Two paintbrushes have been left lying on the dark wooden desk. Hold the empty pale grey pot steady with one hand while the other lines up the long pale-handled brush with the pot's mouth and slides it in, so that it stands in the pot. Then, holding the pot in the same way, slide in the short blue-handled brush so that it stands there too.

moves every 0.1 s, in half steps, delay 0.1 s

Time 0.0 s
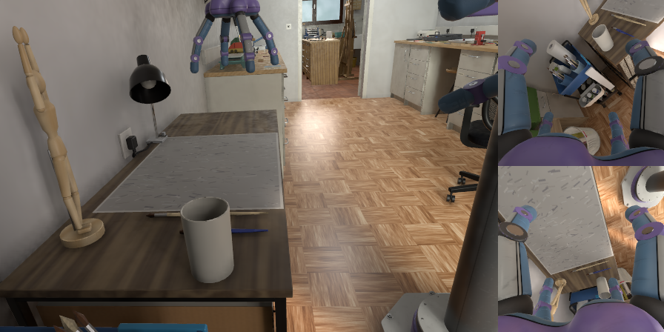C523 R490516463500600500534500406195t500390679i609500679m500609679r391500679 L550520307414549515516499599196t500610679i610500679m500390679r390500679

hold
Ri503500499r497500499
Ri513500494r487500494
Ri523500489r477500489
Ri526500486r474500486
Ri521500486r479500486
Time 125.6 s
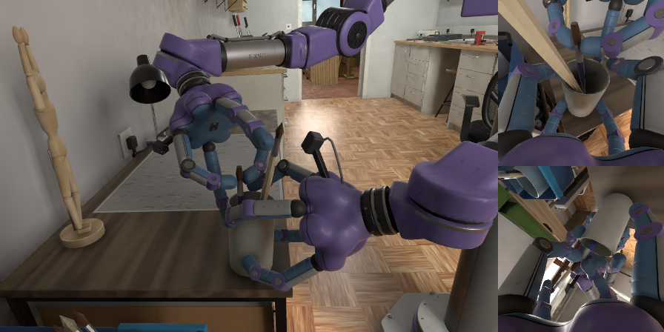C523 R494550353538563432587500549008t500486663i615500678m500514663r384500677 L497571353418537543509434575105t500573679i551500678m502449678r445502679

Rt500495500m500505500
Rt500485500i513500493m500515500r488500493
Rt500481503i517500491m500524508r483500491
Rt500473515i517500490m500530515r477500485
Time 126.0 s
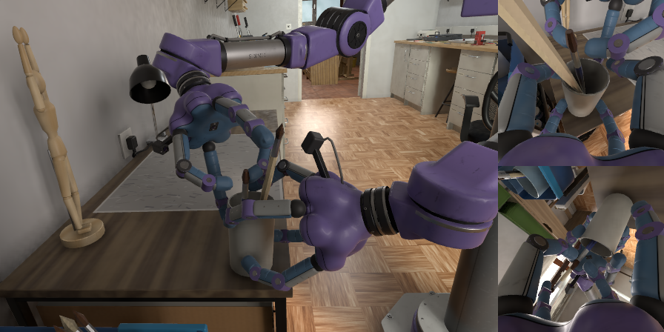C523 R494550353538563432587500549029t500475663i622500674m500523663r379500674 L497571353418537543509434575105t500573679i551500678m502449678r445502679

Rt500464515i516500489m500533512r483500488
Rt500465510i513500490m501536508r488500490
Rt500477503i510500492m501536504r493500494
Ri506500495m502534502r496500497
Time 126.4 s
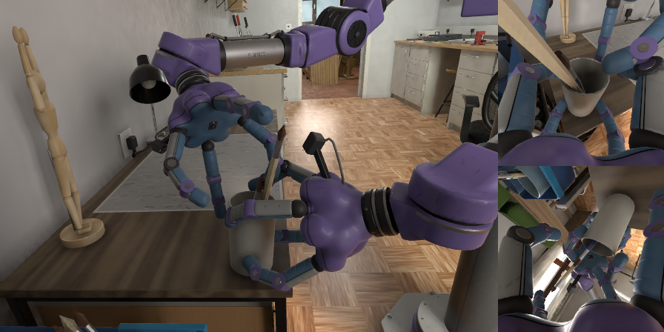C523 R493549353538563432587500549102t500434679i641500662m498555677r358500660 L498571354418537543510435575105t500574679i551500678m502449678r446503679

Rm504529500
Rm505523499r499500499
Rm505522498
Rm505521498
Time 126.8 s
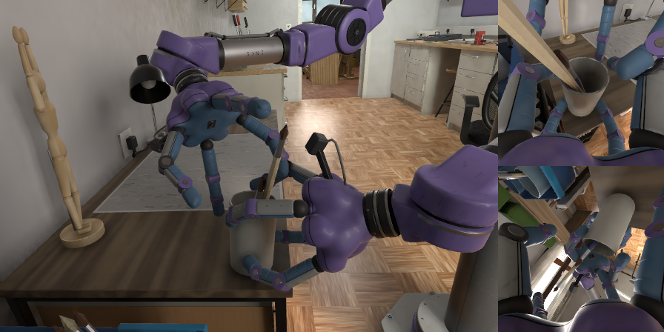C523 R493549353539563433587499549122t500429679i646500658m498570679r355500658 L498571354417536543511436576106t500575679i551500678m502449678r446503679

Rm506521498
R507506503
R505504504
R503502508
R500498514
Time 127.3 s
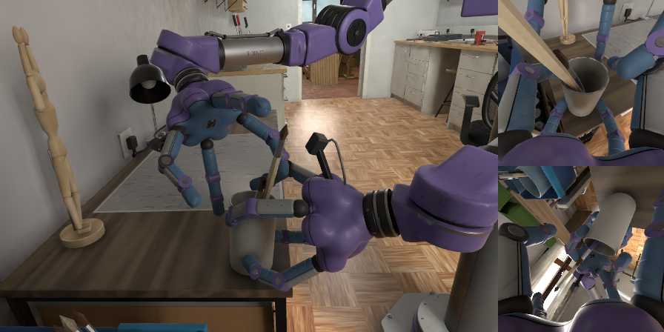C523 R493549353538563432587499549123t500429679i646500658m500571679r354500657 L498571354417536543512436576106t500575679i552500678m502449678r447503679

R494492523
R488488532
R482484541
R478480549m505517498
